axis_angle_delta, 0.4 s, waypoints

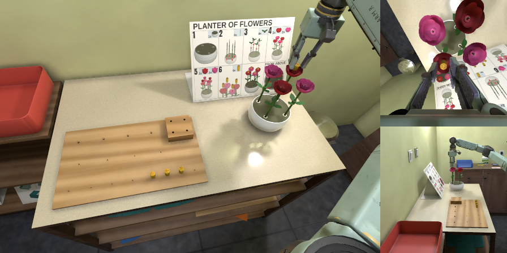R 820 -97 248, 1 0 -100, 3 100 0, 26. Base. Camera 229 197 629, 59 3 -81, 13 -99 6

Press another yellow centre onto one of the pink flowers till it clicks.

position: -3.6 2.0 2.8; rotation: 0.48 0.88 0.02 0.4
